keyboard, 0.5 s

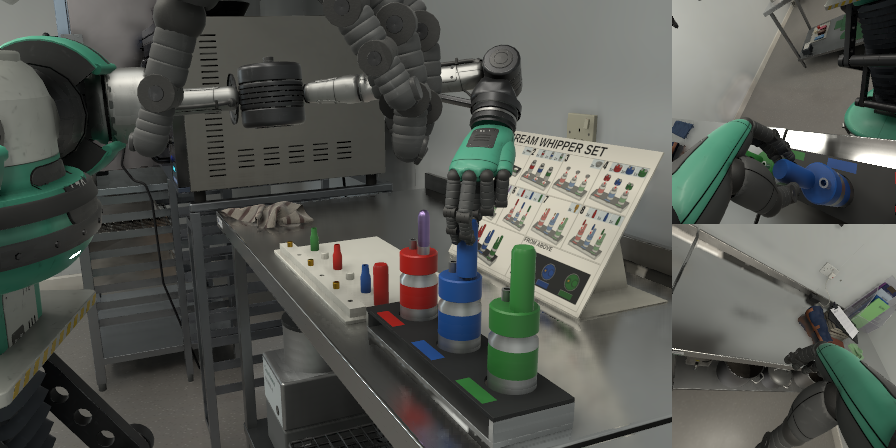R -28 29 286, -1 100 0, 99 1 -13, 96, tips 15 -12 123, 21 106 124, 4 106 125, -13 107 122, -28 104 102. L 164 220 808, 0 100 0, 46 0 89, 23, tips 14 -27 124, 25 -65 126, 7 -65 125, -10 -43 56, -22 -42 51. Base. Camera 426, -1 25 97, 100 3 0

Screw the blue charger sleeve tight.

L> r2 q52 j1 z9 thumb 1 3 0 index -1 -6 0 middle 0 -6 0 ring 0 2 6 little 1 3 7
